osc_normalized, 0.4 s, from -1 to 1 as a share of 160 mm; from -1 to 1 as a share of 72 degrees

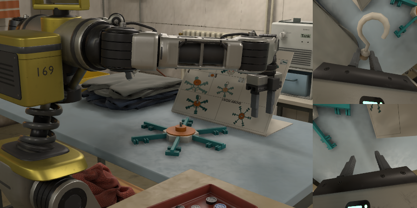R 550 -300 904, 0 1 -100, 99 -17 0, 58. L 486 239 953, 13 -19 -97, -84 -55 0, 27. Base. Camera -566 -936 1269, 69 68 -26, 70 -71 0

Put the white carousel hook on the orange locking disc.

[0.002, -0.002, 0.000, -0.004, 0.001, 0.000, -0.05, -0.109, -0.661, -0.008, -0.161, -0.069, -0.238, 1.00, 0.000, 0.000, 0.000]
